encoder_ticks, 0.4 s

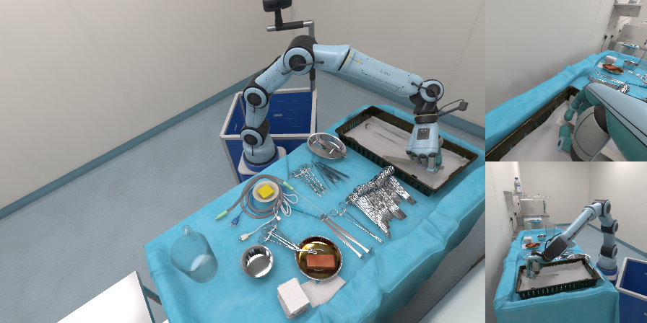R joints -80 15 26 74 -49 64 136, 522 704 45, 18 38 -91, 90 -43 0, 4, tips 21 39 128, 22 69 130, 7 53 77, -11 49 69, -25 49 62. Camera 1219 332 848, -63 -29 -71, -21 96 -21
1135,2215,2340,2888,1496,2771,3595,4,21,39,128,22,69,130,7,53,77,-11,49,69,-25,49,62

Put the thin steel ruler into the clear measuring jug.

1128,2175,2349,2911,1471,2758,3632,0,21,44,126,23,65,128,7,53,78,-12,49,69,-25,49,63
